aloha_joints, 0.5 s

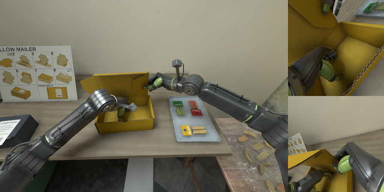R joints 67 43 -67 99 66 -31 83, 584 -32 1007, 5 89 -46, 100 -6 -2, 0, tips 14 32 122, 21 45 124, 3 49 125, -12 54 120, -27 49 109. L joints 49 26 -50 108 33 -87 39, 515 73 877, 1 -1 -100, -95 30 -1, 62, tips 14 -6 124, 21 -83 125, 4 -82 125, -12 -82 122, -27 -87 109. Torso joints 377. Base. Head -3 41. Camera 111 -3 1354, 75 -4 -66, -5 -100 0
[0.860, 0.462, -0.874, 1.889, 0.578, -1.510, 0.683, 0.64, 0.014, -0.006, 0.124, 0.021, -0.083, 0.125, 0.004, -0.082, 0.125, -0.012, -0.082, 0.122, -0.027, -0.087, 0.109, 1.168, 0.748, -1.170, 1.726, 1.146, -0.543, 1.444, 0.00, 0.014, 0.032, 0.122, 0.021, 0.045, 0.124, 0.003, 0.049, 0.125, -0.012, 0.054, 0.120, -0.027, 0.049, 0.109, 0.377, 0.000, 0.000, 0.000, -0.055, 0.715]

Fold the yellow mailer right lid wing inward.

[0.839, 0.468, -0.883, 1.871, 0.570, -1.477, 0.675, 0.61, 0.016, -0.010, 0.124, 0.021, -0.083, 0.125, 0.004, -0.084, 0.125, -0.013, -0.084, 0.122, -0.028, -0.086, 0.109, 1.165, 0.741, -1.175, 1.721, 1.141, -0.546, 1.446, 0.00, 0.019, 0.064, 0.107, 0.017, 0.021, 0.109, 0.005, 0.034, 0.116, -0.012, 0.053, 0.119, -0.027, 0.049, 0.109, 0.377, -0.002, 0.000, 0.000, -0.053, 0.712]
